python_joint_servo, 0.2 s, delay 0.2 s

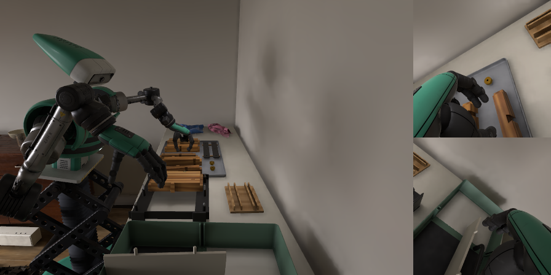R joints 16 65 45 105 72 -106 -2, 400 -524 297, -1 0 -100, 100 -2 -1, 96, tips 15 -12 123, 21 106 124, 4 106 125, -13 107 122, -28 104 102. L joints 105 46 -95 126 54 -89 96, 476 99 143, 2 -1 -100, -97 -23 -1, 37, tips 15 -20 124, 23 -73 125, 6 -73 125, -10 -40 66, -21 -39 60. Torso joints 204. Base. Camera 541 -1058 566, 4 95 -30, 100 -4 0
right.servo_j([0.276, 1.143, 0.780, 1.838, 1.251, -1.846, -0.032])
right.gripper.move(0.096)
right.move_thumb(0.015, -0.012, 0.123)
right.move_index(0.021, 0.106, 0.124)
right.move_middle(0.004, 0.106, 0.125)
right.move_ring(-0.013, 0.107, 0.122)
right.move_little(-0.028, 0.104, 0.102)
left.servo_j([1.834, 0.799, -1.666, 2.206, 0.944, -1.547, 1.669])
left.gripper.move(0.037)
left.move_thumb(0.015, -0.020, 0.124)
left.move_index(0.023, -0.073, 0.125)
left.move_middle(0.006, -0.073, 0.125)
left.move_ring(-0.010, -0.040, 0.066)
left.move_little(-0.021, -0.039, 0.060)
torso.move(0.204)
base.move(0.000, 0.000, 0.000)

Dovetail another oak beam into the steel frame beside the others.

left.servo_j([1.822, 0.869, -1.658, 2.218, 1.023, -1.849, 2.063])
left.move_ring(-0.010, -0.040, 0.065)
